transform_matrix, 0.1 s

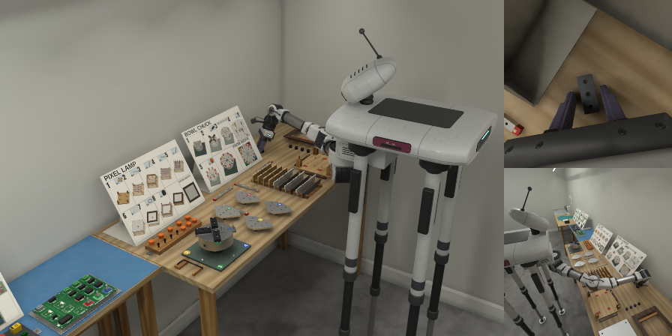R 873 -318 878, 27 29 -92, 71 -70 -1, 40. Base. Camera -584 1829 2063, 51 -73 -45, -82 -57 -2
matrix: 0.646 0.713 0.272 0.873 0.651 -0.701 0.291 -0.318 0.398 -0.011 -0.917 0.878; gripper: 0.040
base: 0.000 0.000 0.000

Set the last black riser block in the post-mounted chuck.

matrix: 0.645 0.714 0.272 0.873 0.652 -0.701 0.291 -0.318 0.399 -0.010 -0.917 0.878; gripper: 0.004
